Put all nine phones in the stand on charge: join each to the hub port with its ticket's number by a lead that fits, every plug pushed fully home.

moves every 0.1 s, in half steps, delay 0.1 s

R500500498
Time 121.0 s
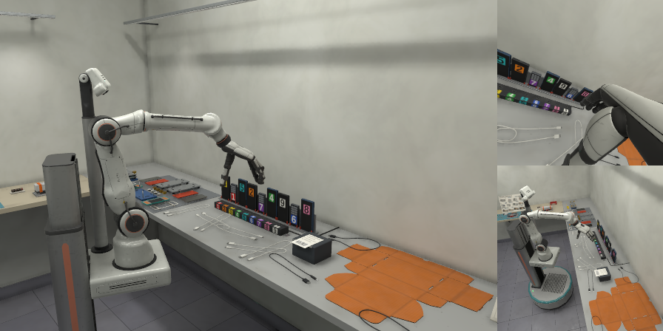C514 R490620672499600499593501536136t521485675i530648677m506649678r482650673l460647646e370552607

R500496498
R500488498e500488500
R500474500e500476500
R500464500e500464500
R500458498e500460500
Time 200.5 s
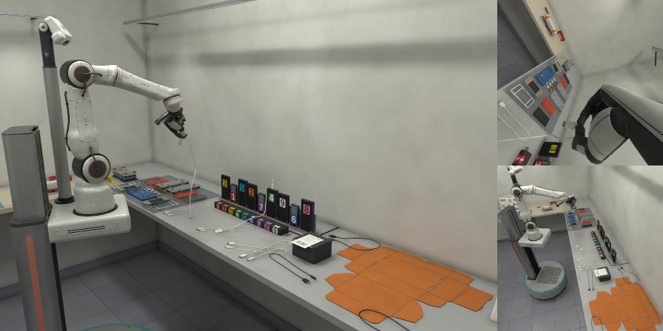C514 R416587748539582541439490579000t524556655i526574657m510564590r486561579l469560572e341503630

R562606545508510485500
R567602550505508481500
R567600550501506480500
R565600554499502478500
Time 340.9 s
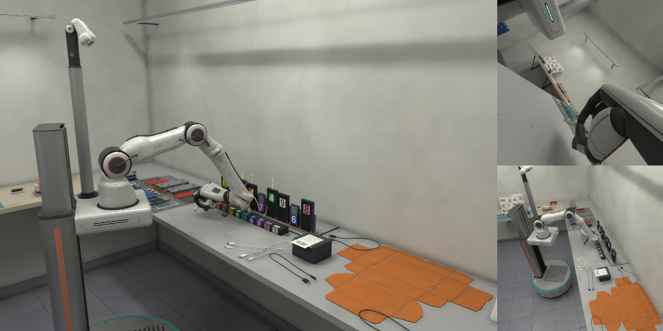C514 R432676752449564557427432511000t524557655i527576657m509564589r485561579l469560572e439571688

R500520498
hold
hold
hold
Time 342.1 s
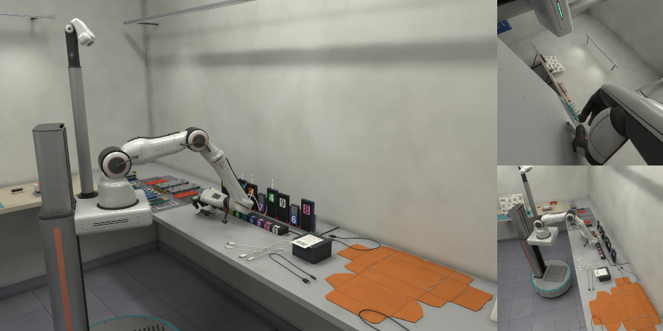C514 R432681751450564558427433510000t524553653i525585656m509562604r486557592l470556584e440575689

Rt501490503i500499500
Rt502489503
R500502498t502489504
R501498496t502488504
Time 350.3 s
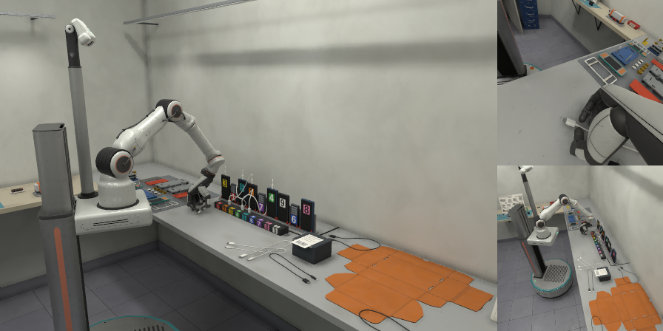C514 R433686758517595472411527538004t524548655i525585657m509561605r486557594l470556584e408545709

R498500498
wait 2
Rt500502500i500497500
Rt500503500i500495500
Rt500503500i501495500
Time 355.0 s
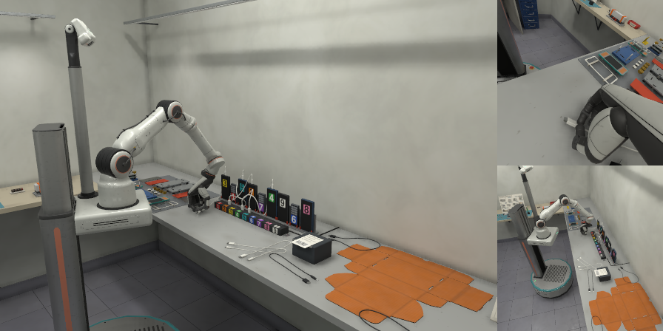C514 R433688758517595472411527538000t524557655i527576657m508561605r486557594l470556584e409546710

Rt501504498i501496498m500500496r500500496l500501497
Rm500500496r500500496l500500496
Rm500500496r500500496l500501497
Ri500496498m500500496r500501497l500501497
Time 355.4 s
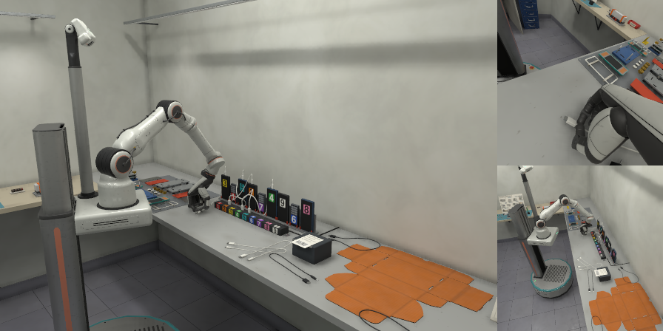C514 R433688758517595472411527538000t525557654i527575656m509562601r486557590l470556581e409546710

Rt500505498m500500496r500501497
Ri501495498m500501497r500501497l501500498
Rt501506497i501495497m500501497r500501497l501500498
Rt501507497i501494497m500501497r499501497l500501497
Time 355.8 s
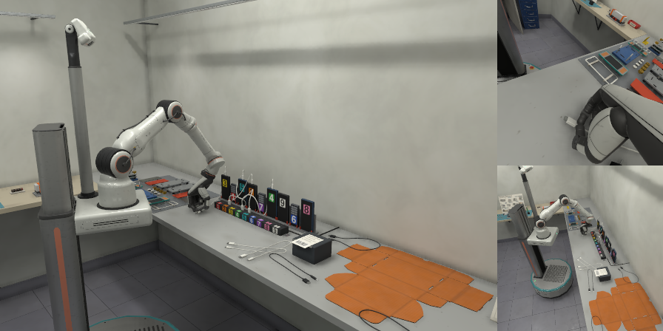C514 R433688758517595472411527538000t524557655i527575656m509562596r486558586l470557578e409546710

R500500498
Rt501508496i501493496m500500497r500501497l500501498
hold
Rt501509495i501492495m500501497r500501497l501501498
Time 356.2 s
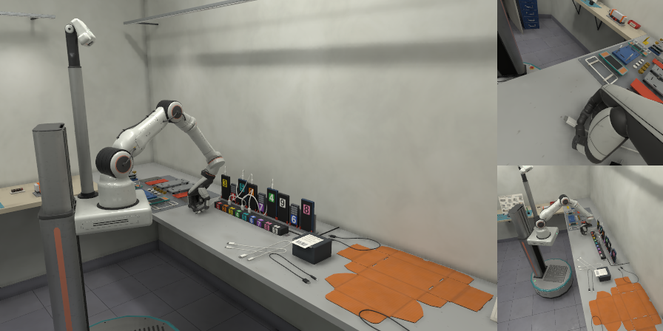C514 R433688758517595472411527538000t524557655i526575656m509563593r486559583l469558575e409546710

hold
R500488498m500501498r499502498
R500472498
R502450498504502501500
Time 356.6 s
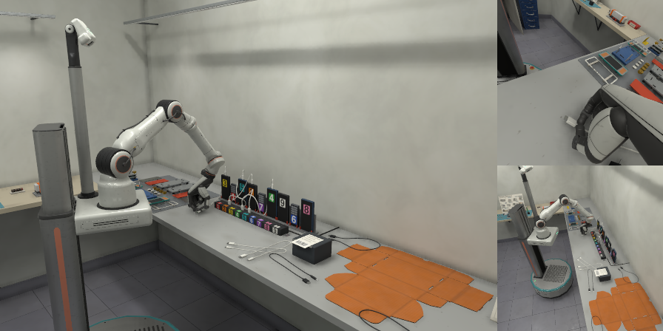C514 R433686758517595472411527538000t524557655i526575656m509564590r486561580l469559573e409546709

R504432497512504502500
R510426496525506502500r500501499l500500499
R514426496537510504500
R517434495545510503500
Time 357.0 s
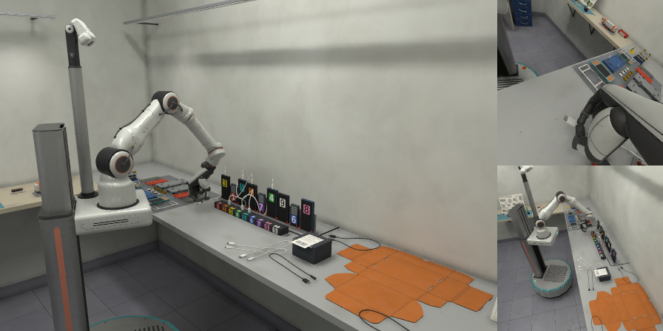C514 R435673759515598485413521544000t524557655i526575656m509564589r486561580l469559572e406535702

R520440497550510498500
R524448498549510492500
R530456499545508487500
R537468504542504483500
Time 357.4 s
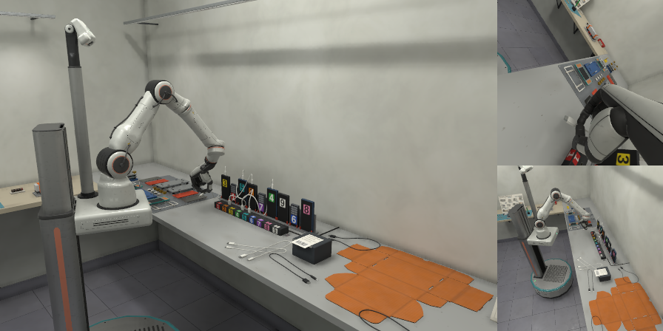C514 R440660761519596520417505555000t524557655i526575656m509564589r486562580l469559572e403523687

R541480506540502482500
R546488509537500478500
R550492510537498476500
R550496510536496472500
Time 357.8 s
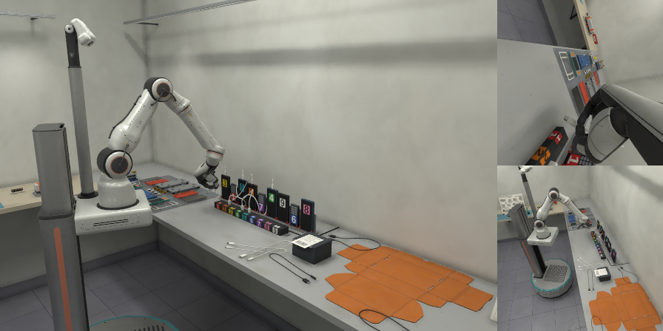C514 R450655764533583545418501557000t524557655i526575656m509564589r486562580l469559572e404520681

R552500510535496468500
R552504506535494466500
R555508501535494462500
R560522484529496465500
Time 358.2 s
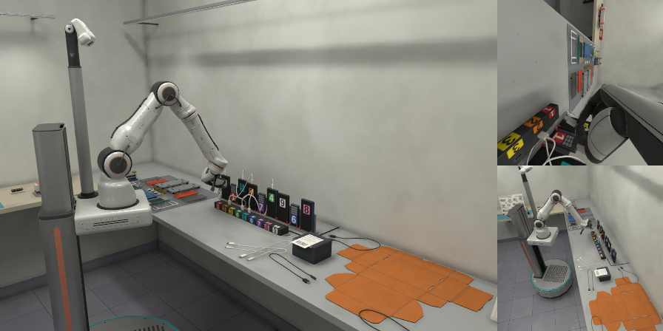C514 R463655768548559566417506555000t524557655i526575656m509564589r486562580l469559572e411524680

R565540461520498475500
R562548454512498484500
R549546462
R532538475
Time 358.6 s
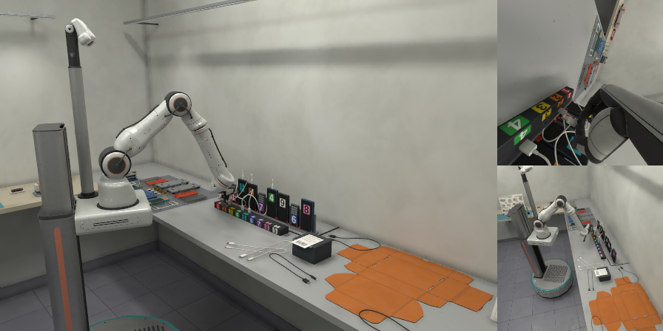C514 R477662761554541573417512555000t524557655i526575656m509564589r486562580l469559572e423535678

R518526487
R511514492
R506506497
hold
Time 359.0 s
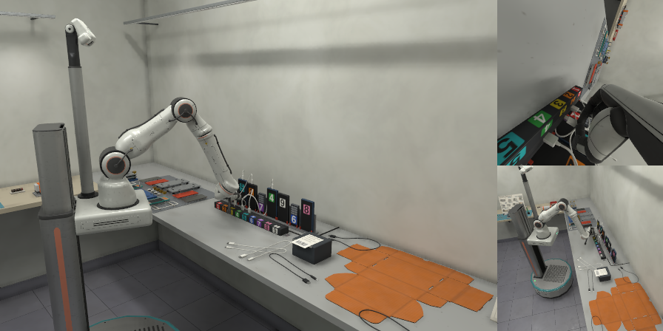C514 R481668759554541573417512555000t524557655i526575656m509564589r486562580l469559572e429541677

hold
hold
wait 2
R503498504504500499500
R504500510508500497500
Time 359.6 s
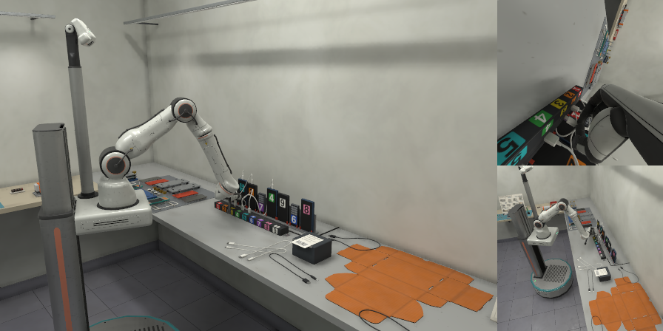C514 R481668759555541573417512555000t524557655i526575656m509564589r486562580l469559572e429541677

R504504510
R501504506
R499504504
R499506504
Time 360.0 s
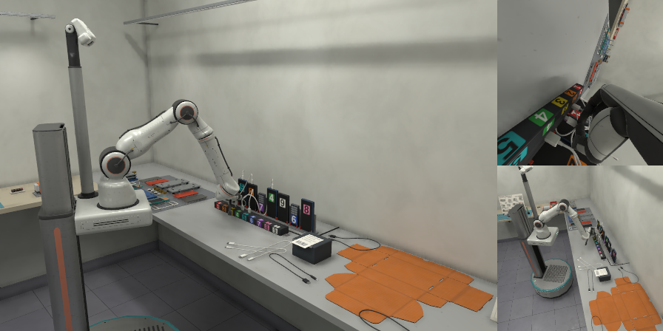C514 R482669761555538574418512555000t524557655i526575656m509564589r486562580l469559572e430543678

hold
R500500500
R500500502t501506497i501494497m500500499
R500500502502498498500t501504498i501497498
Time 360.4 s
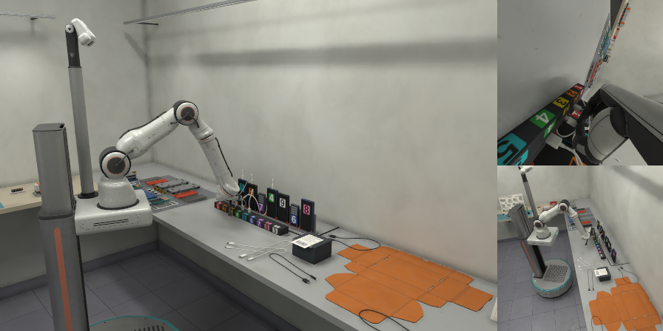C514 R482670762555538574418512555000t524557655i526575656m509564589r486562580l469559572e431544679

R497502494507496493500m500499500
R494504489512494486500r500499500l501500501
R492506487515494481500i501496498m500500501
R492506487516494483500t501505498i501495498
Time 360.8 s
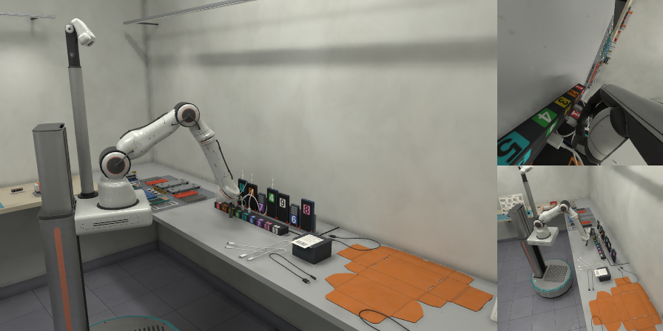C514 R482670761555532577417514554000t524557655i527575656m509564589r486561580l469559572e433547679

R498504486516496499500t501506497i501494497
R504502487515500516500t501507496r500501499
R506500489514500522500t502508496i501492496m500500499l500500499
R504500489513500520500t502509495
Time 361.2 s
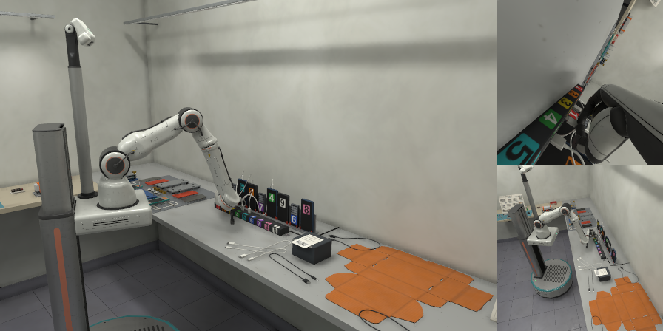C514 R481670760554522581416509553000t524557655i527575656m509564590r486561580l469559573e437552677

R503502491510500513500
hold
hold
hold
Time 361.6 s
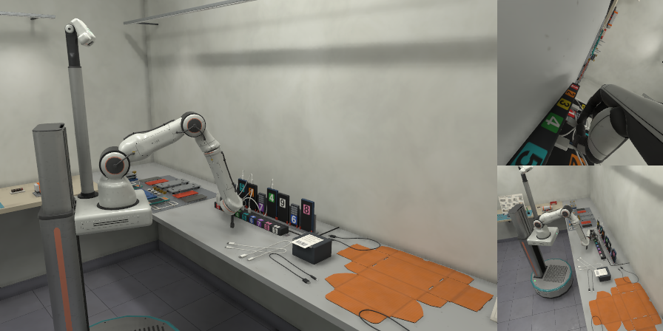C514 R482670759551522583415497553000t523558655i526575657m509564589r486561579l468559572e439556675

R497504496496502501500
R495506493494504501500
R493510491496504501500
R492514489498504502500
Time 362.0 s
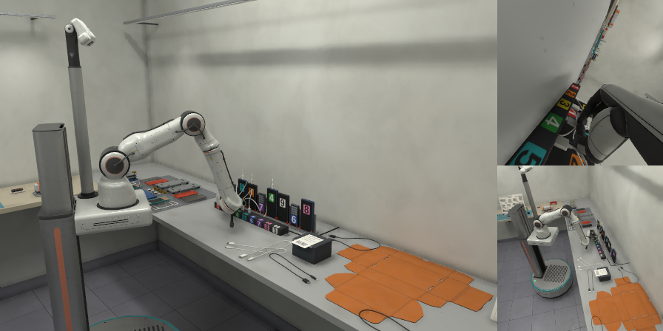C514 R482670758552524582416498554000t523558655i526575657m509564589r486561579l468559572e438555675

R493518491
R495518495500502500500
R497520496
R497524496
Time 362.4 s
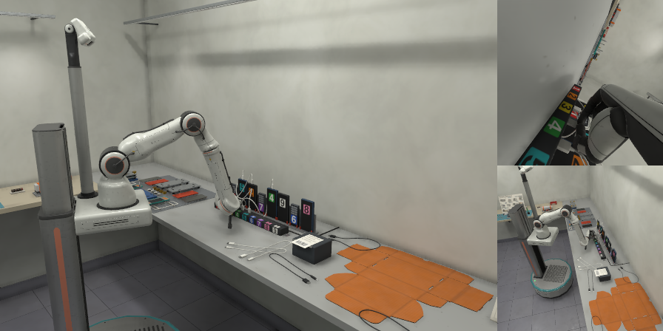C514 R481671757554524581417499556000t523558655i526576657m509564589r486561579l468559572e439555675

hold
hold
R496518499
R496510499
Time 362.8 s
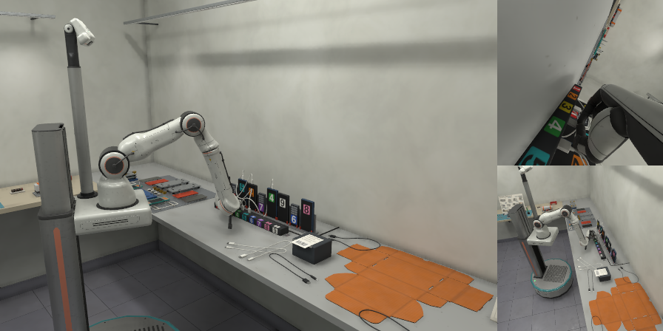C514 R481671757554524581417499556000t523558655i526576657m509564589r486561579l468559572e439556675

R495504497
R497498496
R498496498
R498496498
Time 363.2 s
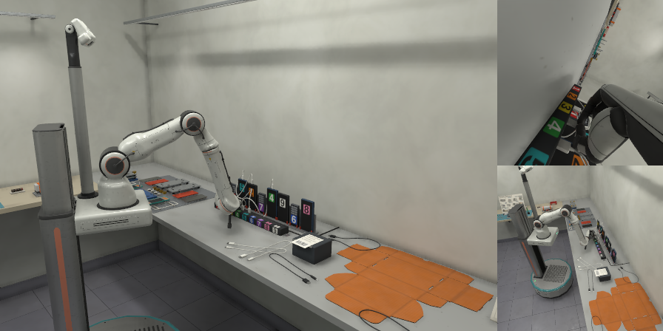C514 R481671757554525580417498556000t523558655i526576657m509564589r486561579l468559572e438555675

Rt502507496
Rt502505498i501494497
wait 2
Rt501504497i501496497m500500501r500500501l500500501
Rt501499498i500500498m500501505r500499502l501500504
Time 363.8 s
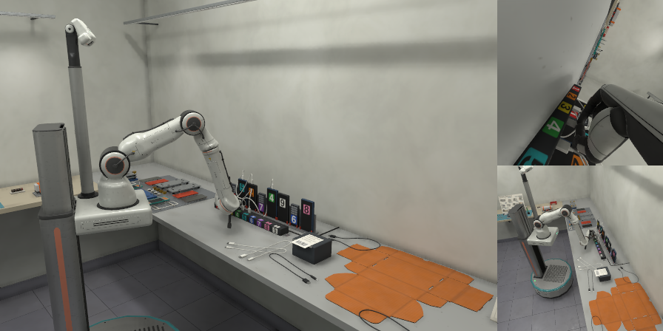C514 R481671757554525580417498556000t524558655i526576657m509564589r486561579l468559572e438554675

Rt500494499i499506499m500498512r500498507l501497509
Rt500492501i499507500m500499509r500497508l501497510
Rt500492502
Rt501494501m500500503r500500503l501499504
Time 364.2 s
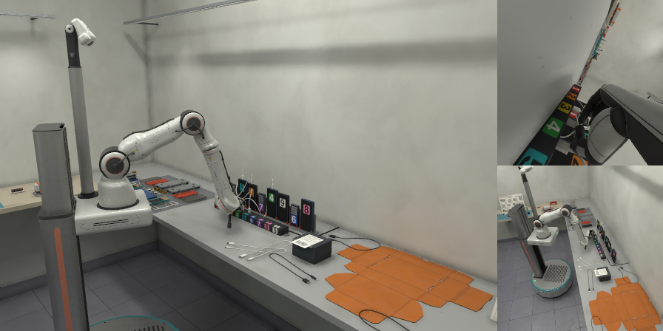C514 R481671757554525580417499556000t524553654i526582656m509562599r486558588l469556582e438554675

Rt501495501i500501500m500500503r500500503
Rt501495501m500500503r500500503
R499498494m500500503r500500503
R499496492t501495502r500499502
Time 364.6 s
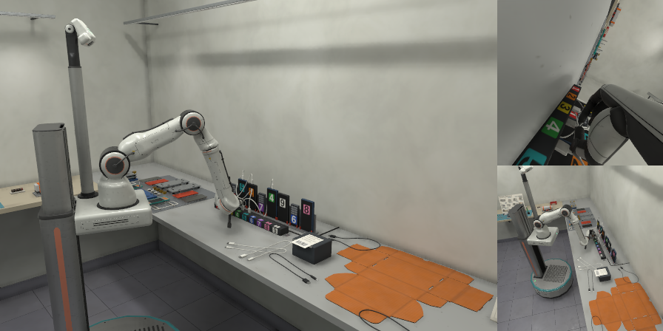C514 R481671757554525580417499556002t524550654i525584657m509562603r486558591l470555584e438554675

R496494488m500500502r500499502
R494492485
R486482476
R480466465500500502500
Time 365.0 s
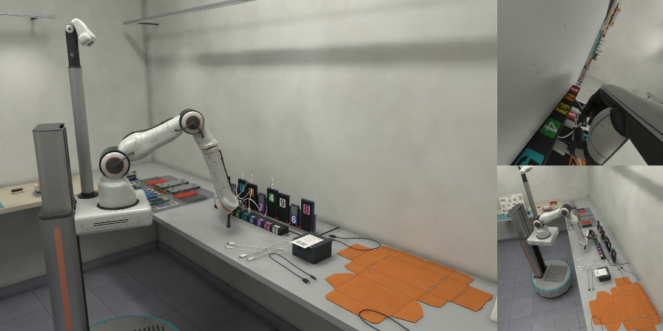C514 R480670755554525580417499556004t525547655i525584657m509562605r486557594l470555585e438553674

R478458449495502509500t499501500
R481460434487504520500t499503499
R490466423481506531500
R497478419478508538500t500502499
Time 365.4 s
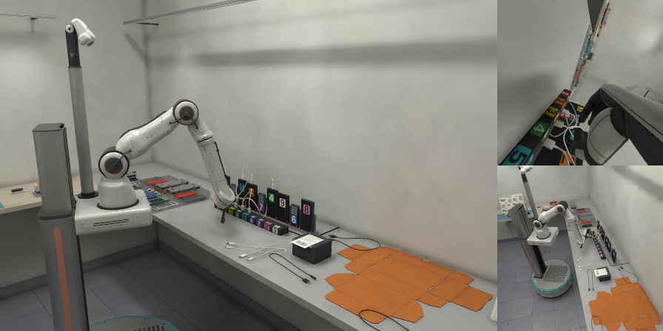C514 R476662743553535577419494558004t524548655i525584657m509562605r486557594l470555585e433542667

R503488418474510541500
R507494416474512541500
R508496412474512541500
R508496408472510539500
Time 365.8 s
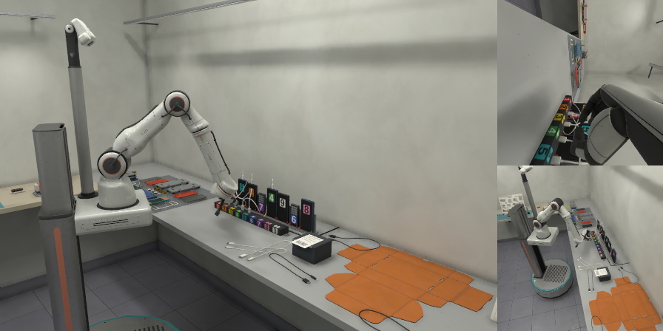C514 R476661724544562565428482566003t524549654i526584657m509562605r486557594l470555585e427532658

R509496405471510537500
R509498405469510537500
R509498405469510535500
R507500406467508534500
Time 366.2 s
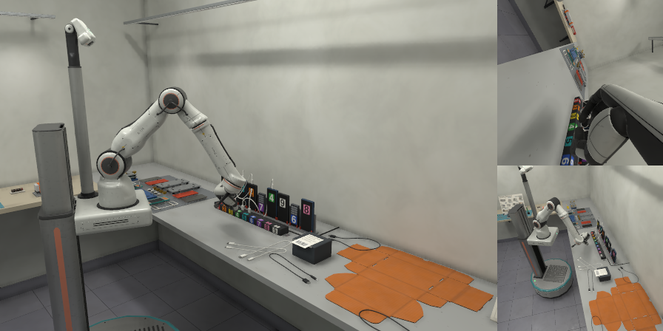C514 R477662703527584548438477575003t524549654i526584657m509562605r486557594l470555585e424529651

R507500404465504532500
R508500408462502530500
R508500412460500531500
R507502416458498529500
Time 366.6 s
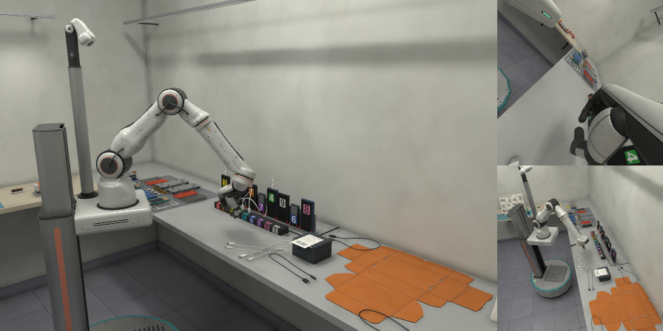C514 R477663682507597525445483582003t524549654i526584657m509562605r486557594l470555585e425529646

R508502420458494527500
R504502424457490523500
R504502435459490521500
R504502449462490518500
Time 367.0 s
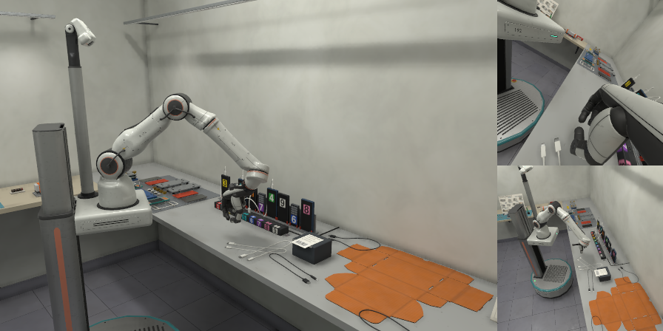C514 R478664663487599495442496582003t524549654i526584657m509562605r486557594l470555585e430535646

R502502463472492513500
R500502474477494508500
R499500482485496504500
hold
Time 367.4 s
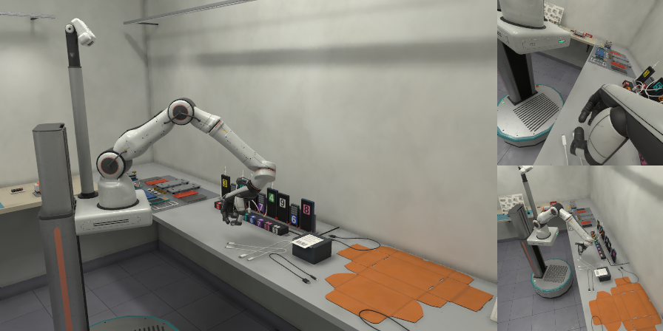C514 R478664655479595476438506578003t524549654i526584657m509562605r486557594l470555585e433539648

R500498498498498500500
hold
hold
hold
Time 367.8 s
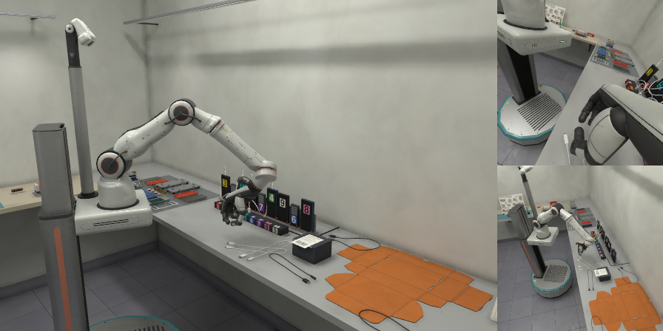C514 R478664654479594474437507578003t524549654i526584657m509562605r486557594l470555585e434540649

R498500500
R496500503
hold
R496498501
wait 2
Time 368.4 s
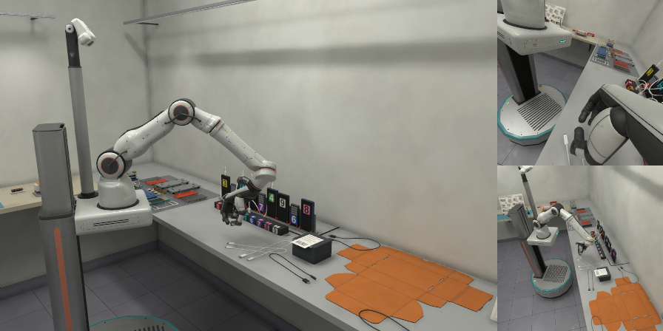C514 R478664655479594474437507577003t524549654i526584657m509562605r486557594l470555585e434540649

B500499500
B503491500
B509478500
B515464500
B518455500
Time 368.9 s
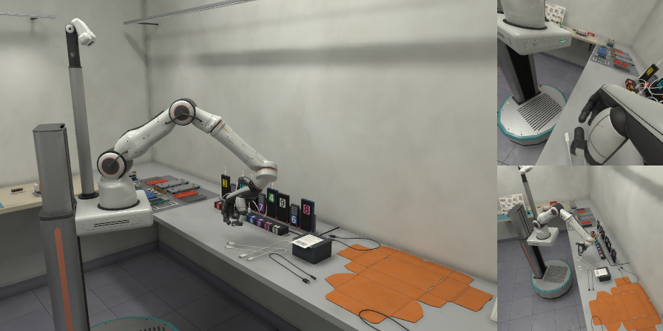C514 R480664652479594474437508577003t524549654i526584657m509562605r486557594l470555585e437540646

B519452500
B517457500
B513467500
B508482500
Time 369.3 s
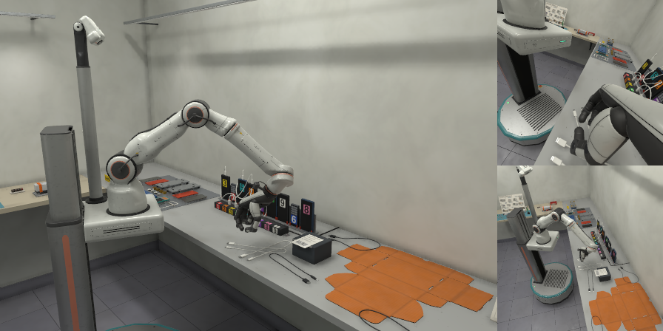C514 R495665635479594474437507578003t524549654i526584657m509562605r486557594l470555585e451540630

hold
hold
hold
hold
